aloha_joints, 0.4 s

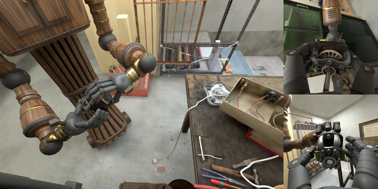R joints -8 -3 84 111 -90 -12, 393 -2 968, 10 92 39, 99 -7 -8, 79, tips 0 -50 145, 23 47 147, 0 47 147, -23 47 147. L joints -4 -1 108 -107 99 106, 392 12 974, -9 -95 -30, -4 31 -95, 86, tips 0 54 145, 23 -44 147, 0 -50 147, -23 -46 147. Torso joints 842. Camera 746 -14 1370, -53 33 -78, 61 79 -8
[-0.077, -0.012, 1.886, -1.861, 1.736, 1.842, 0.69, 0.000, 0.054, 0.145, 0.023, -0.044, 0.147, 0.000, -0.050, 0.147, -0.023, -0.046, 0.147, -0.148, -0.050, 1.458, 1.932, -1.574, -0.202, 0.63, 0.000, -0.050, 0.145, 0.023, 0.047, 0.147, 0.000, 0.047, 0.147, -0.023, 0.047, 0.147, 0.842]

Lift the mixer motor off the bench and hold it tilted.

[-0.078, -0.010, 1.892, -1.858, 1.737, 1.846, 0.57, 0.000, 0.005, 0.133, 0.023, -0.022, 0.144, 0.000, -0.023, 0.145, -0.023, -0.022, 0.144, -0.150, -0.052, 1.459, 1.929, -1.574, -0.202, 0.45, 0.000, -0.037, 0.145, 0.023, 0.035, 0.147, 0.000, 0.035, 0.147, -0.023, 0.035, 0.147, 0.843]
